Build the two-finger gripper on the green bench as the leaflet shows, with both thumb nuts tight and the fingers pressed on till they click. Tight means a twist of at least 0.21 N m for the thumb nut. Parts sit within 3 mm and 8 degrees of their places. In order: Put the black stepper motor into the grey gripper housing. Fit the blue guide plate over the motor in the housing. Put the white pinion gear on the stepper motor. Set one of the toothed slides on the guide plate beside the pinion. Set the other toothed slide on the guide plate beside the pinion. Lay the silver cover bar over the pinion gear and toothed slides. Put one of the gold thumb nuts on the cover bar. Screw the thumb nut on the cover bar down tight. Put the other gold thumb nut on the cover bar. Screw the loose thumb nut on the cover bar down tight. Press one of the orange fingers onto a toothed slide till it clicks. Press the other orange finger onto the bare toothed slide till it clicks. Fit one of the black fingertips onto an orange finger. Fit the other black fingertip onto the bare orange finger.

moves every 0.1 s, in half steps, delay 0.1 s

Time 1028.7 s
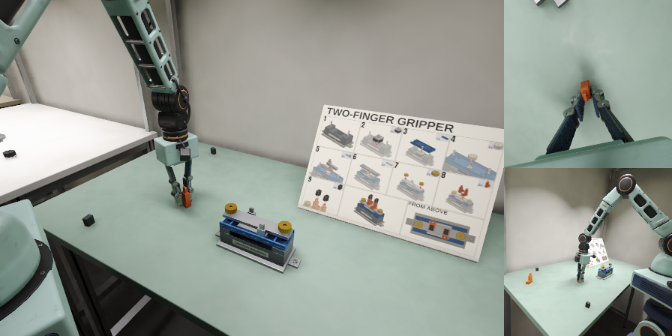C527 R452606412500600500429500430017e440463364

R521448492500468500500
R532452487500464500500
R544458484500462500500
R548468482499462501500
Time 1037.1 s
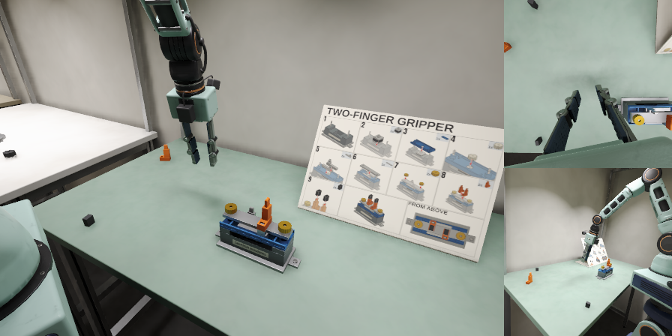C527 R467575413505598521597500476037e455447335

R437516583511488497503
R437516583513488498500
R438514582513490498500
R434514583511490500500
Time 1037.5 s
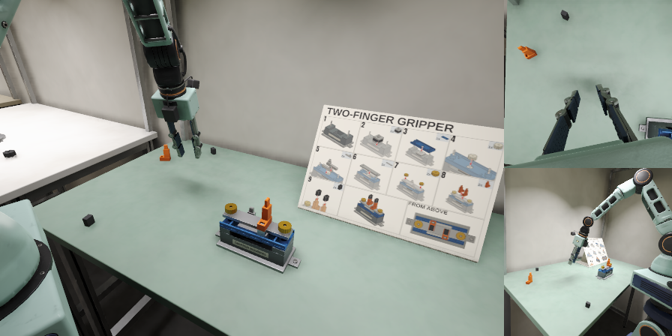C527 R453579431505596529599500484040e451452346

R434516583511490500500
R437516583513488498500
R435516582513488498500
R435518582511490500500
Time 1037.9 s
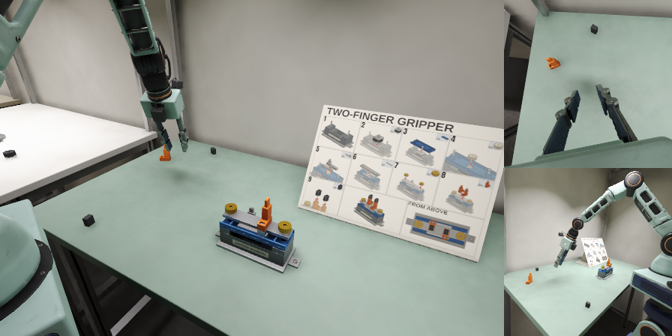C527 R439582450503593536600500492040e445459358

R439518580511490500500
R445518578511490500500
R453518566510490498500
R467516546e491532527
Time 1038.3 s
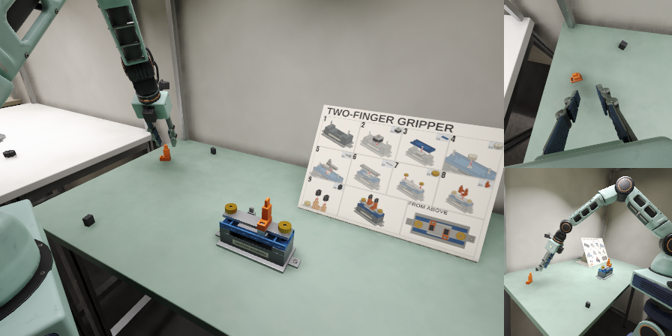C527 R425586467500590543600500500040e439469369

R482512527504498501500e498522517
R496506513504498501500e499510507
hold
hold
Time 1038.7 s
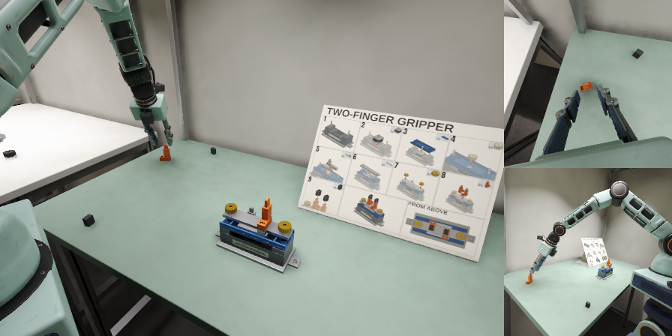C527 R420589474498589546600500503040e437474374

hold
R500500500
hold
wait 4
R500514508
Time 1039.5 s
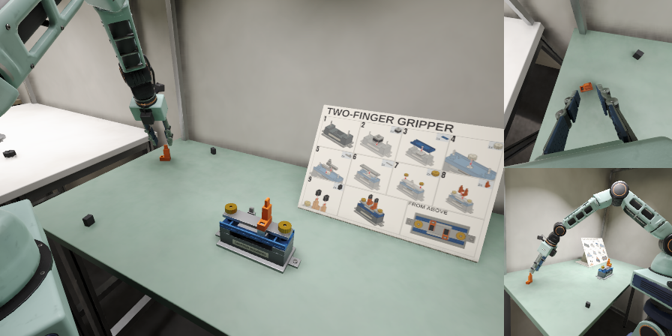C527 R420589474498588547600500503040e437474373

R499530516
R500542520
R499542521
R500540520
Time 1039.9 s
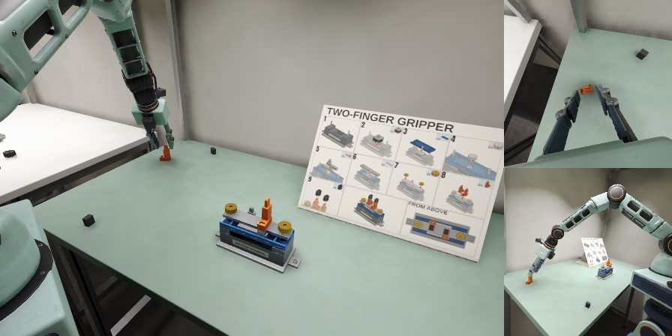C527 R420595477498589546600500503040e437479377

R499534518
R499524513
R499514507
hold
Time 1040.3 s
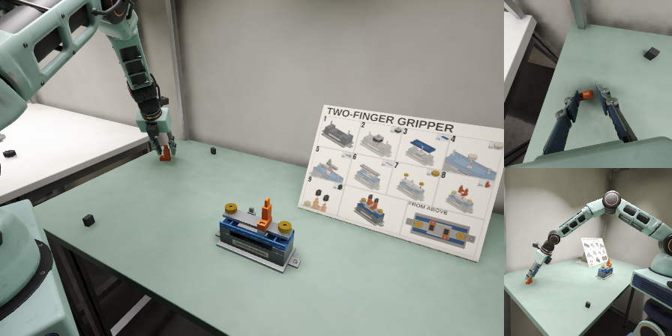C527 R420602481498589546600500503040e436486381

hold
hold
R501500501500500500469
hold
